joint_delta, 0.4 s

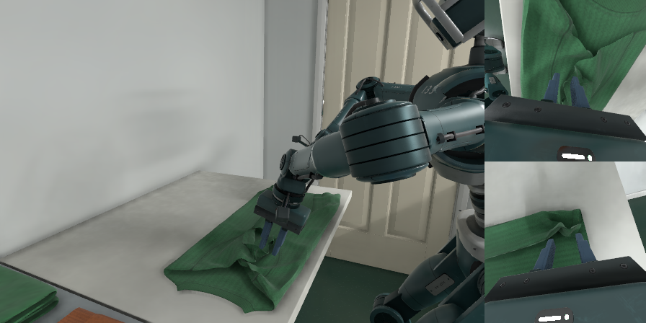R joints 100 41 -128 113 -141 54 -83, 527 -188 863, 62 -1 -78, 0 -100 1, 40. L joints 94 68 -116 123 -117 63 -26, 414 282 853, 29 0 -96, 96 1 29, 22. Torso joints 378. Base. Camera 166 914 1226, 44 -87 -24, -89 -45 -1

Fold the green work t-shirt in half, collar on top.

R568511532491802527302500 L535490513487651579437500 B500500500
